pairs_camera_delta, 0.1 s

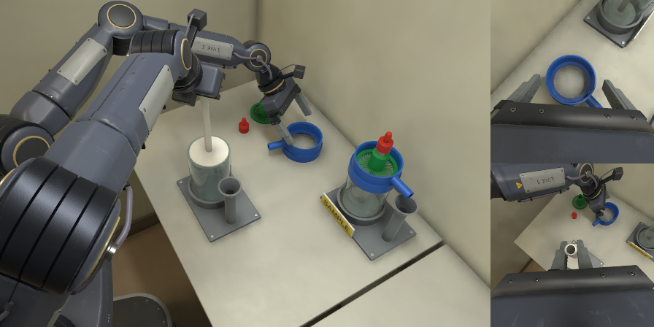R -79 -143 795, 18 4 98, 95 24 -18, 15. L 142 -102 1093, 54 72 45, -45 69 -56, 110. Base. Camera 869, 1 -63 -78

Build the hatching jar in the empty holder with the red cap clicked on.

R: position x=+0 y=+17 z=+21 rotation rx=+0.0 ry=-0.1 rz=+0.0 grip=-8
